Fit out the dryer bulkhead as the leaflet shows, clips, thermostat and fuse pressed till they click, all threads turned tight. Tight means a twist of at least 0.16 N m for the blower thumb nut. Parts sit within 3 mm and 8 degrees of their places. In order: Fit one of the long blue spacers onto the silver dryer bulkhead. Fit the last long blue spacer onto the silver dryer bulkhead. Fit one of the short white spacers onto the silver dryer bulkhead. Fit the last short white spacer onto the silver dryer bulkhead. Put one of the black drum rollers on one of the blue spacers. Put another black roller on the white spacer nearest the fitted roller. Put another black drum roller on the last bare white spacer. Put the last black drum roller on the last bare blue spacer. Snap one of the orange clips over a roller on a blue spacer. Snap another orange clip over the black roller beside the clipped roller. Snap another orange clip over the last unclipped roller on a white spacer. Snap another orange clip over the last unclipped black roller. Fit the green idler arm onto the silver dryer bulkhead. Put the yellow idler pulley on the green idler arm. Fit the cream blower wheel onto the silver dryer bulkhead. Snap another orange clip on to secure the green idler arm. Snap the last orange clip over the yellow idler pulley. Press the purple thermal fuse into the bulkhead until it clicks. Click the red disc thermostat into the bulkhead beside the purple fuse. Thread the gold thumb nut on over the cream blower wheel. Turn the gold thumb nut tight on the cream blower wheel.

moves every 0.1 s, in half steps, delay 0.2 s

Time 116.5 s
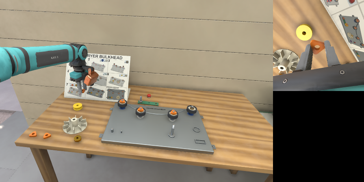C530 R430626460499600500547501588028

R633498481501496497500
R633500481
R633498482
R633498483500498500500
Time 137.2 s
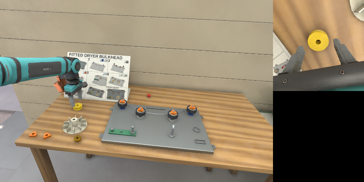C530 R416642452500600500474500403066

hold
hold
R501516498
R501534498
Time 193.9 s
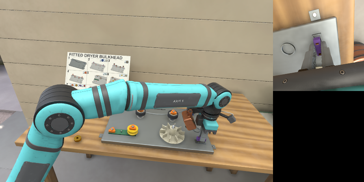C530 R579643387500600500490500401013

R496500500
R494498497
R493498495
R495498494
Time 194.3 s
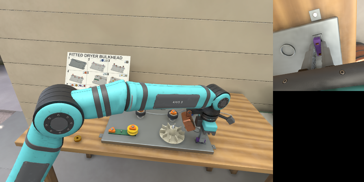C530 R579643387500600500490500401013

R498498496
R498502498
R498502500
R496502500
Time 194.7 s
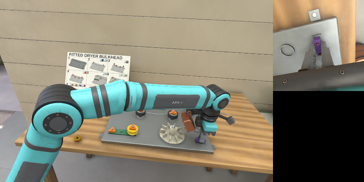C530 R579644387500600500490500401013

R496498500
hold
hold
R496512500
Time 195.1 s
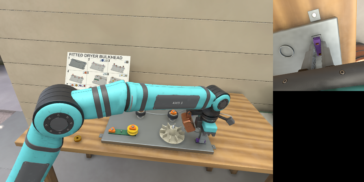C530 R579644387500600500490500401013

R496524500
R496526500
R496522500
R496508500
R496494500
R496490500
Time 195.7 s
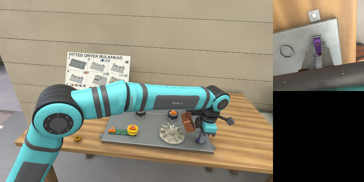C530 R579645387501600500490500401013

hold
hold
R496490500500500500512
hold
hold
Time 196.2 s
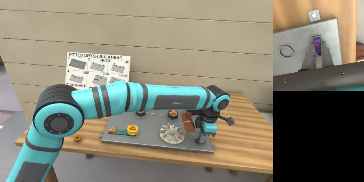C530 R579645387500600500490500401013

hold
R498492498
R496474500500502500500
R494454505500508500515
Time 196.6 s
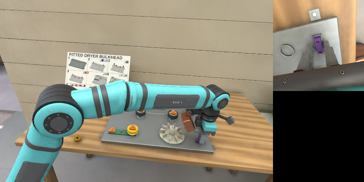C530 R579644387500600500490500401025

R483432528500518500500
R470426554500530500500
R454436584500536500500
R446456598500540500500
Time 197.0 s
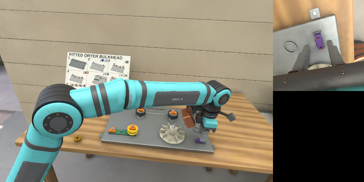C530 R577635391500600500481500402040

R442476608502540499500
R440488610502542499500
R440494613502542499500
R439496614500540500500
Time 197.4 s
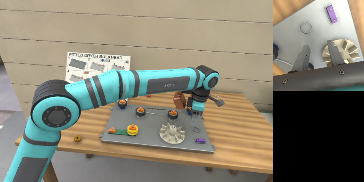C530 R569630407500600500460500408040

R440496612501540502500
R437496613501540502500
R439494612503540500500
R438494613502540499500
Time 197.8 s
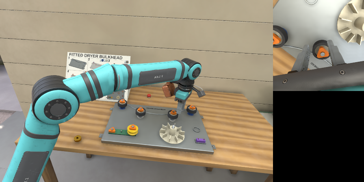C530 R558630427500600499438500422040

R440496613501540499500
R440496613500540500500
R439496613502540501500
R440498612502540501500
